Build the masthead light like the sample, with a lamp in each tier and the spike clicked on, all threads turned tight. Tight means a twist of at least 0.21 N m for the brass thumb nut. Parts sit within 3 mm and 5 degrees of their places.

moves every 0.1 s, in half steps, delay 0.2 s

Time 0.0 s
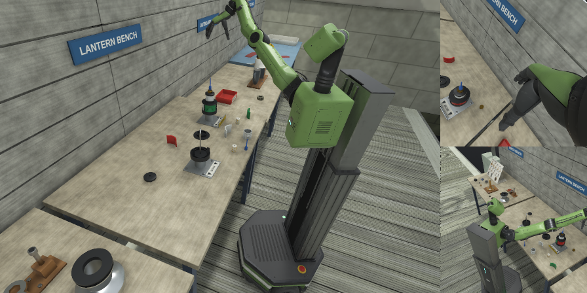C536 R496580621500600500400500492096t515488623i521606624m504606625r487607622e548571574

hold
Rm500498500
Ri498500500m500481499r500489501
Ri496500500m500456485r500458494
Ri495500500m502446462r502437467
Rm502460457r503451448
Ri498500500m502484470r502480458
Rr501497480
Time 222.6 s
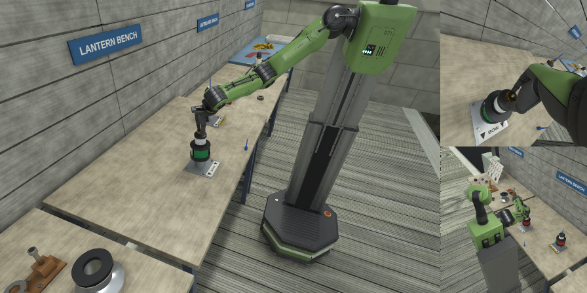C536 R482642470499600499460500592013t516528624i516568626m507545563r490543556e546589499

R508498486499496501500t499487500i500512499m500499506r500498506
R508498486497498503500i500510499r500497507
R508498488497498503500t500493500i500508499m499500506r500498506
R505498494m499500505r500499504
R503500497m500500504
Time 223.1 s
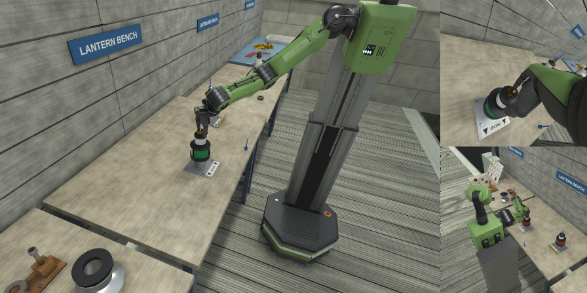C536 R483642467497600497458501591034t515514624i515584625m507544568r490541562e547591499

R500500497t500499500i500498501
Ri500497501m500500501
Ri500496501r500500501
R503500500i500495501m500500501
R511500500i500494500
R520500499503500500500i500493500
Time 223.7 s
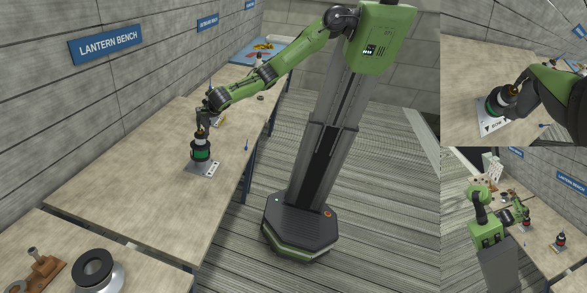C536 R484642466497600496457502590039t515511624i515587625m506544574r490540566e548591499

R521502495501502499500
R519500488500502497500i500492500
R515498481i500492500
R509498478496500499500i500492500
R498498479494498500500i501492500
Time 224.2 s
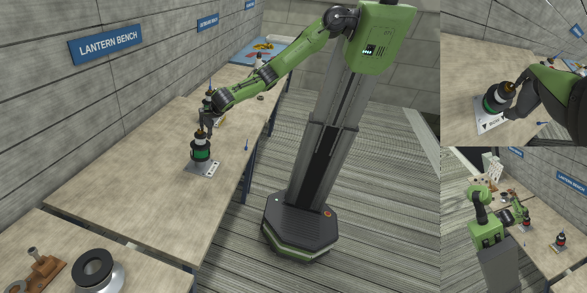C536 R488642466497600498458501591039t515511624i515586625m506544574r490540566e549592500

R488498478494496500500i502492500
R481498482494496500500
R470498483493496502500
R463500490i503500500
R468504503499496501500i502505501
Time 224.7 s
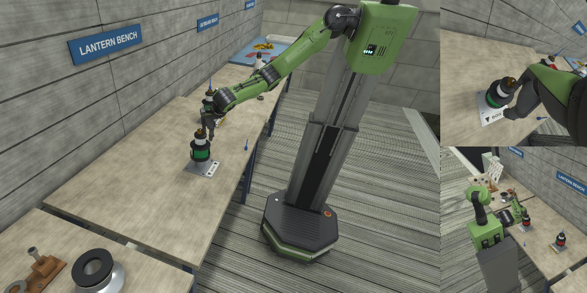C536 R489641462499600495458504591036t515511624i513580625m506544574r490540566e549592496

R479502513500496503500i501508501
R488500519i500510501
R496502521504500501500i499512501
R502502524506502500500i499513500
R511502524506504500500i498514500
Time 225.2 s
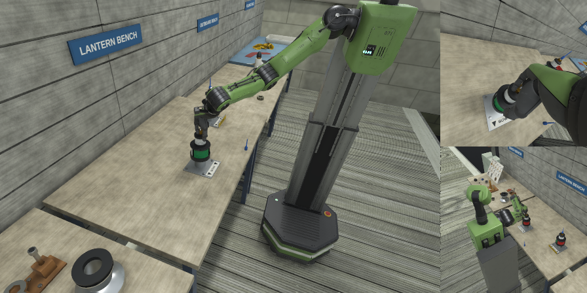C536 R482641461497600492455506589032t515511624i518573625m506544574r490540566e547589496

R522502523507504498500i498512499
R529500516506504500500i497505499
R526500505503504500500i497499499
R521502495i498495500
R517502488500500497500i500494500
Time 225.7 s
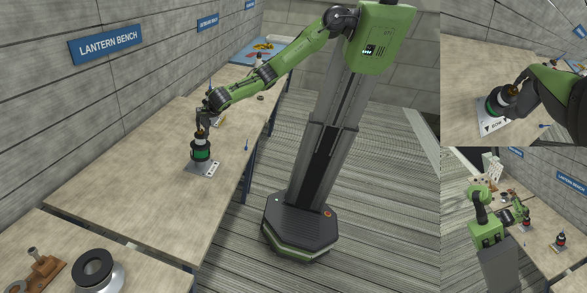C536 R485642466496600497457502590040t515511624i516589625m506544574r490540566e548592500

R511500485i501494501
R505498483497500497500i501494501
R498496479496500499500i501492501
R489498476494498500500i502491500
R481498479494496500500i503490500
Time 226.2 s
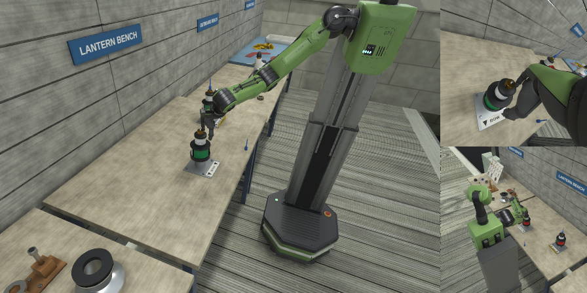C536 R489642464498600497458502591040t515511624i514588625m506544574r490540566e549593499

R472498480493494502500i504489500
R463500484i505488500
R456500489495492506500i505489500
R450502492i505489500
R448502498i506491500
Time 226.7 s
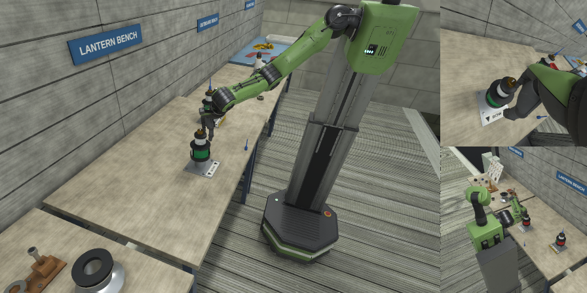C536 R489641462499600494460505591038t515511624i512585625m506544574r490540566e549591495

R449502502497488506500
R453504503500488506500i506495500
R462504503502490504500i506498500
R472504504i506502501
R482504502500492503500i506505501
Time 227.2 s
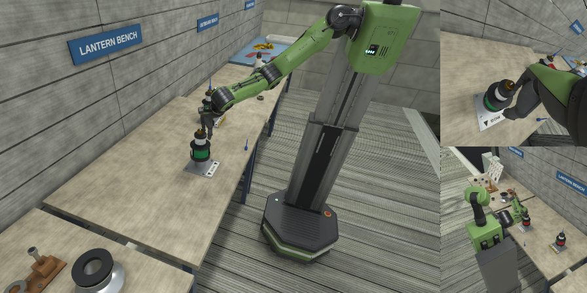C536 R488641465498600496460503592033t515511624i514574625m507544574r490540566e548591497

R490504499501494501500i506508501
R496502496i506510501
R500502489497496500500i505510501
R499502483i504508500
R498500479496496499500i504505500
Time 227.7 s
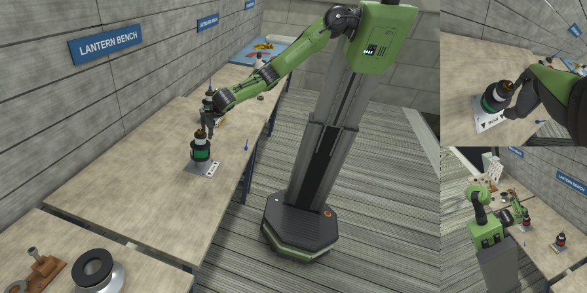C536 R488642466497600498459500591033t515511624i516575625m506544574r490540566e549593499

R489500476494496500500
R482500475493496499500
R475500477492494500500i503495501
R469500477i503492501
R471500481i506488501
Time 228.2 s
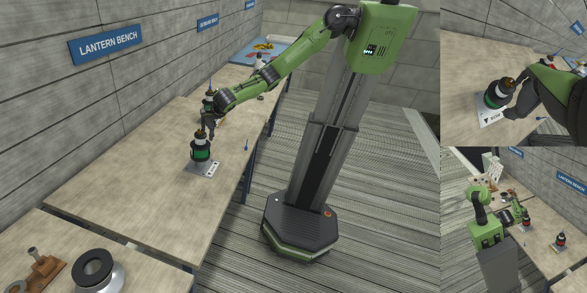C536 R490642463498600496459503591041t515511624i516590625m506544574r490540566e549592497

R475500482496492502500i508486501
Ri508484501
Ri509482501
Ri509480501
Ri509479501
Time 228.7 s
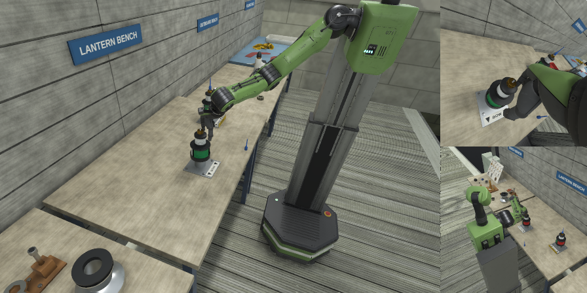C536 R488642463499600494460505592042t515511624i512592624m506544574r490540566e549591495

R472502480i509478500
R463502484495488506500i509481499
R453502492
R469508510i500505501
R489500515501496501500i497512501
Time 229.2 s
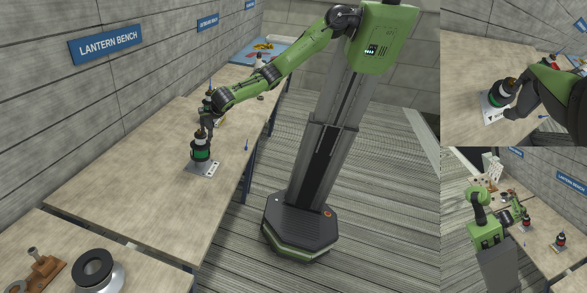C536 R488641461498600492459506591032t515511624i516573625m506544574r490540566e548590495

R505494518503498503500i496512501
R511496518504500501500i497508500
R513502518507502501500i496506500
R522502518506504500500i495503499
R529500513506504500500i495500499
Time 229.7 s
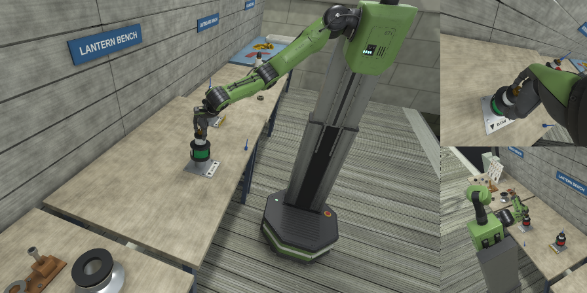C536 R482642463497600493455504589036t515511624i520581626m506544574r490540566e547590497

R530498503504504498500i496497500
R527498492i498496500
R516500485500502497500i499496500
R508502483497500497500i500496500
R501500482496500499500
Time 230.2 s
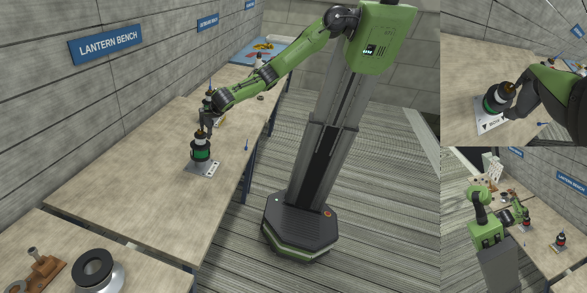C536 R488642466497600497457501590038t515511624i513585625m506544574r490540566e549593500

R495498482494500500500i502496500
R485498481494498500500i502496500
R477498481494496500500i502495500
R468500484493494502500i503495501
R459500489493492504500
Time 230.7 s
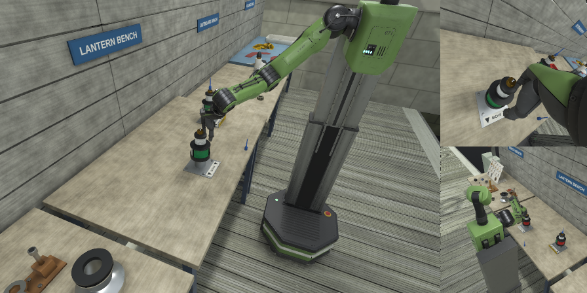C536 R489642462499600495459504591038t515511624i513584625m506544574r490540566e549592497

R450500495i504497501
R461506510500494503500
R482506519i501509501
R499500524504498501500i500510500
R509496522506500500500i499509500
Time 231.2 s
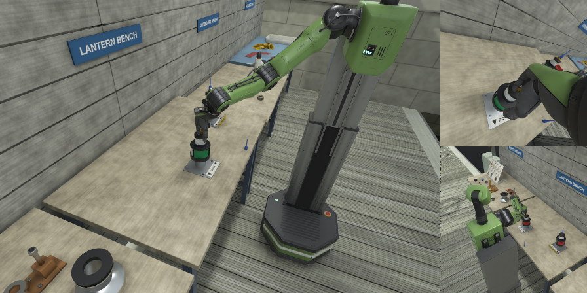C536 R482642460497600492456506590032t515511624i517573625m506544574r490540566e548589495

R516500521506502500500i499509499
R523502519507504498500i497506499
R527500512506504500500
R527500503503504500500i497498500
R522500494501502499500i497496500
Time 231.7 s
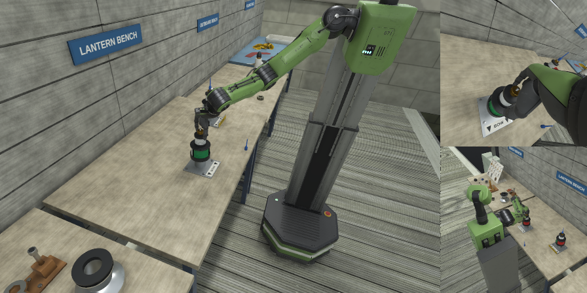C536 R483643466497600496456502590039t515511624i518588625m506544574r490540566e548591499

R515500487i498495500
R508500483497500497500i499495500
R502498480496500499500i500494500
R495496482494498500500
R488498481494498500500i502493501
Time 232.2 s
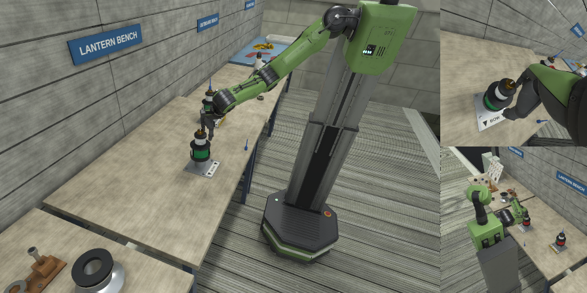C536 R489643464498600497458502591039t515511624i513586625m506544574r490540566e549593499

R478498480494496500500i503492501
R468498481493494502500i504490501
R460500484493492504500i504488500
R453500489i505487500
R449500493496490504500i505487500
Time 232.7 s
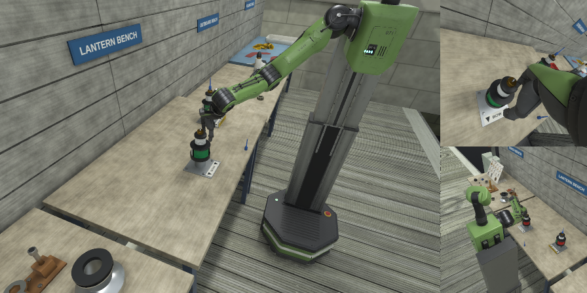C536 R489642462499600494459505591040t515511624i512588625m506544574r490540566e549591495

R449502496497488506500i506488500
R452502502499488504500i506489500
R456502503500490506500
R465504503502490504500i506494500
R484504499i506491500
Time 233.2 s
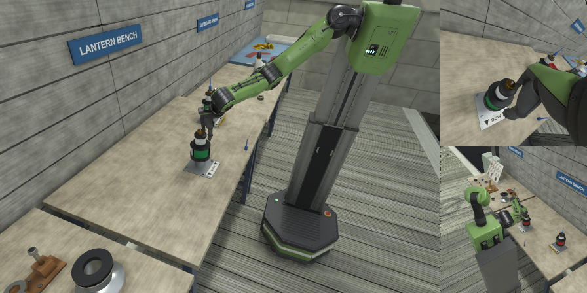C536 R488642464498600495460504592036t515511624i513580625m506544574r490540566e548590496

R513502495503494500500i504488499
R525496496503498500500i502490499
R522496494
R512498492
Ri499487499
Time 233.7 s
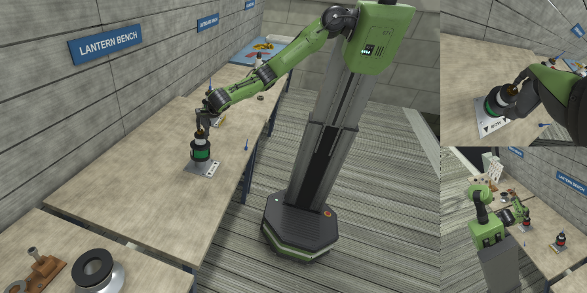C536 R485643467497600498458501591038t515511624i520584626m506544574r490540566e548592499

hold
Ri499487499
R507498490
R511498488i499487499
R512498487i499487499
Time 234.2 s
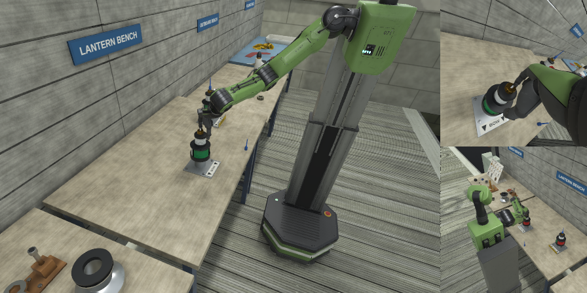C536 R486643467497600498458501591037t515511624i517584625m506544574r490540566e549592499

R508498486i500488499
R504500484497498500500
R499500483i501495500
R497498486496500499500i501499500
R494498489i501502500
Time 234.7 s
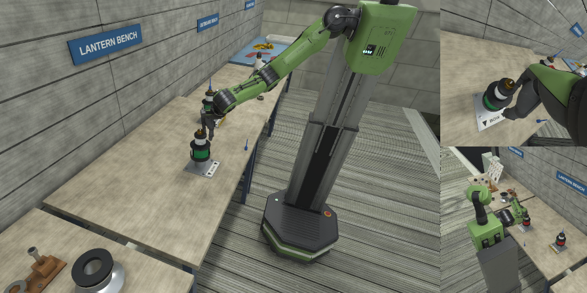C536 R489643464498600497458502591033t515511624i515574625m506544574r490540566e550593499

R491500489497498500500i501504501
R490500490497498500500i501506501
R487500493497498500500i501507501
R484500496497498500500i501508501
R483500498497498500500i501510500
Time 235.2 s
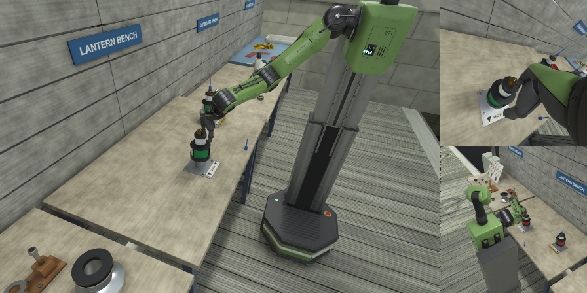C536 R489642461498600494458505591032t515511624i515574625m506544574r490540566e549592496

R482502499497498500500i501512500
R482502502i501513500
R482502505499498501500i500515500
R482502508i500516500
R483504512i499517500
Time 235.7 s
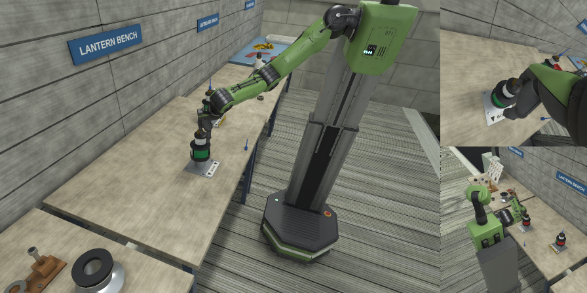C536 R486642459498600492457507590033t515511624i516574625m506544574r490540566e549590495

R486504515501500501500i499518500
R489504517i498518499
R492504520i497517499
R496502519503502500500
R502500515503502500500i497504499
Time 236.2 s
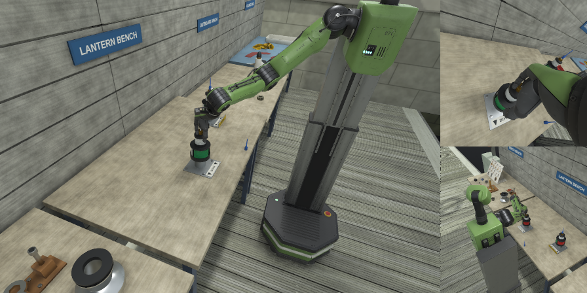C536 R482642460497600491455506589037t515511624i517584626m506544574r490540566e548590496

R505498510i500492500
R504500507503500500500i501489501
R506502508503500500500i501490501
R509502508503502500500i500491500
R513500507503502500500i500491500
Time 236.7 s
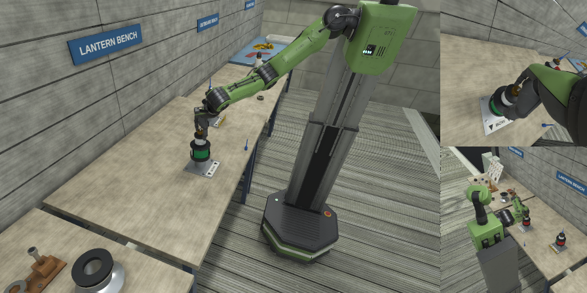C536 R482642464497600494456504590041t515511624i515590625m506544574r490540566e548590497

R514500502i500492500
R514500500503502500500i499491500
R515500498
R515500498i499490500
R515500495501500499500i500490500
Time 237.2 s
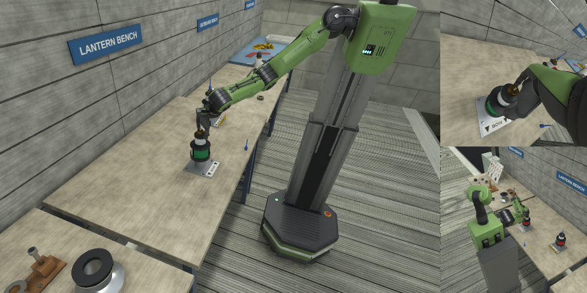C536 R484643466496600496457502590039t515511624i515586625m506544574r490540566e548591499

R514500491i501490500
R512500490
R510500490499502499500i502491500
R507498487
R502498486
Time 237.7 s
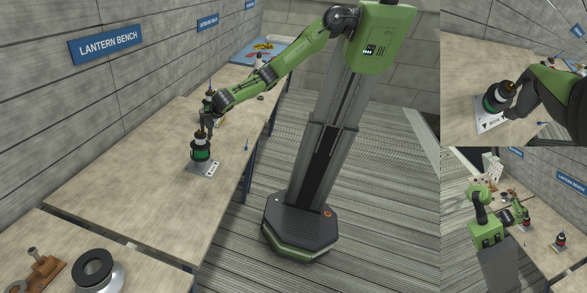C536 R488643466497600498458501591037t515511624i514582625m506544574r490540566e549593500

R501498484497498500500i502496500
R497498486497498500500
R494498486497498500500i502499500
R490498488497498500500i502500500
R487500488497498500500i502502500
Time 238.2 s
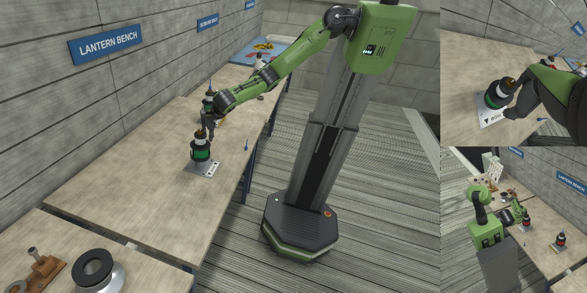C536 R489643463498600496458503591034t515511624i515577625m506544574r490540566e550593498

R484500491496498502500i502505500
R484500493i502507500
R484500499497498500500i501509500
R483502501497496500500i501511501
R483502503i500513501
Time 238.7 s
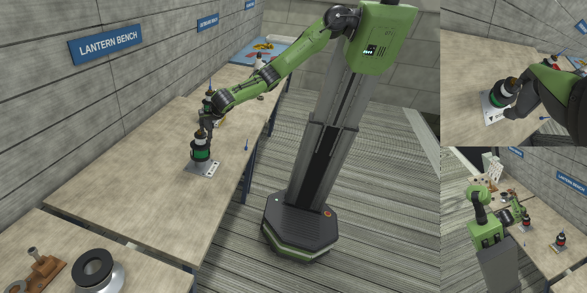C536 R488642460498600493458505590032t515511624i516574625m506544574r490540566e549591496

R485502505499498501500i500514501
R482504508i499515500
R483504512i499516500
R488502513i498517499
R492502517501500501500i498517499
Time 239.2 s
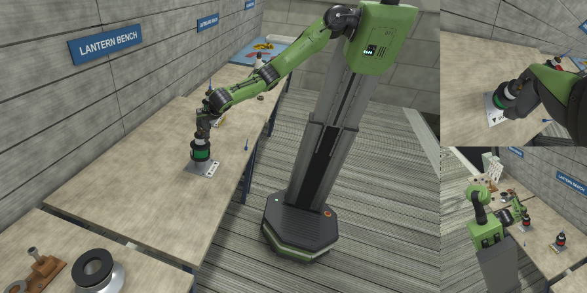C536 R484642459497600491455507589033t515511624i517575625m506544574r490540566e548590495

R495502520i497515499
R501502517503502500500i497509499
R503500511503502500500i498500500
R503500508503502500500i500491501
R504500507503502500500i501489501
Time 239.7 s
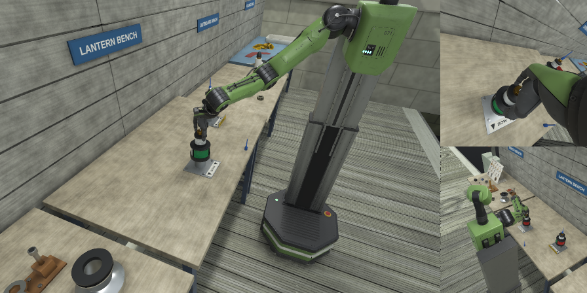C536 R482643463497600492455505589042t515511624i515594625m506544574r490540566e548590497

R507502507503500500500
R510500507503500500500i500492500
R513500507503502500500i500492500
R514500502503502500500i500492500
R514500500i500492500
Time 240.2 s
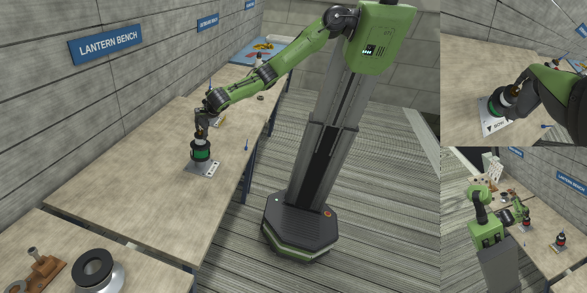C536 R483643465497600495456503590039t515511624i515587625m506544574r490540566e548591498

R515500498501502499500i499491500
R515500498501502499500
R513500495i500490499
R507500496
R503500497500500500500i501491499
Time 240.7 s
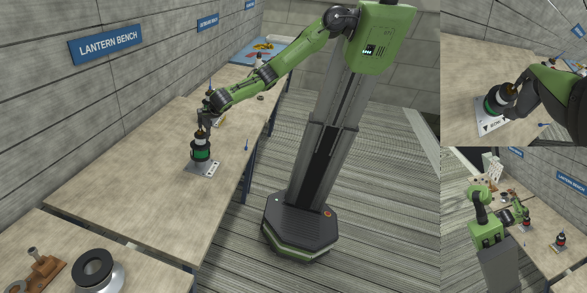C536 R486643467497600497458501591038t515511624i514585625m506544574r490540566e549592500

hold
Ri501492500
R503498494
R505498491i502493500
R510498490i502493500
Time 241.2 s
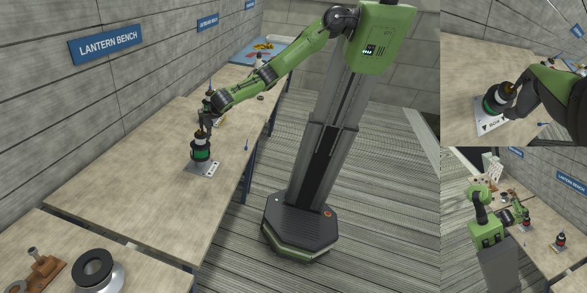C536 R486643467497600498458501591036t515511624i514582625m506544574r490540566e549592500

R511498488
R509498487499500499500
R505498486i502493500
R502498483497498500500
R499498483497498500500
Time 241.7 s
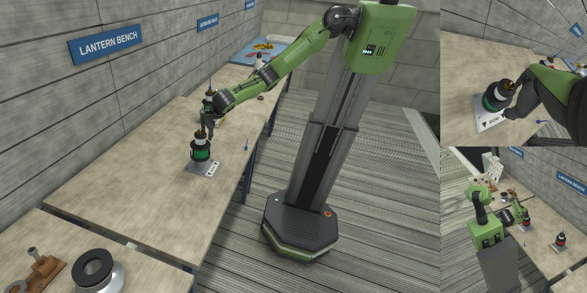C536 R488643466498600498458501591036t515511624i515581625m506544574r490540566e549593499

R495498485497498500500i502495500
R491500486497498500500i502498500
R488500486496498502500i502500501
R487500488496498502500i502503501
R486500492497498500500i501506501
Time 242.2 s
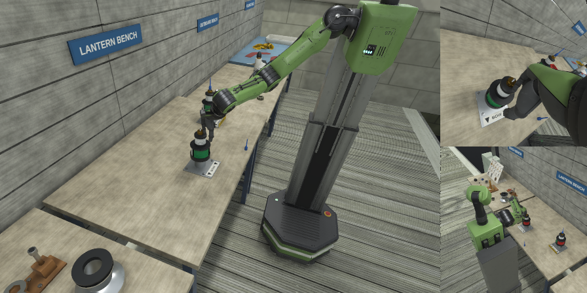C536 R489642462498600495458504591033t515511624i515575625m506544574r490540566e550592497

R484500496497498500500i501507500
R483502498497498500500i501509500
R483502501497498500500i501511500
R483502503499498501500i500513500
R482502505499498501500i500515500
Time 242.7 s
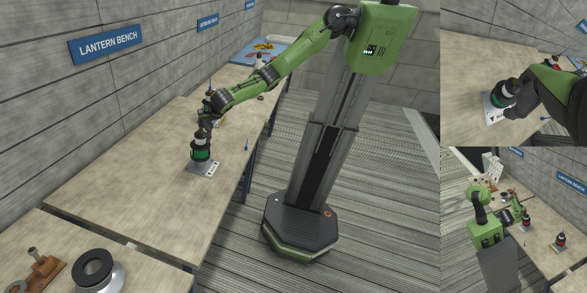C536 R486642460498600492457506590032t515511624i516574625m506544574r490540566e549591495

R483502506499498501500i500516500
R485502510i499518500
R488502516i498518500
R492504517503500500500i498517499
R498502517i498512499
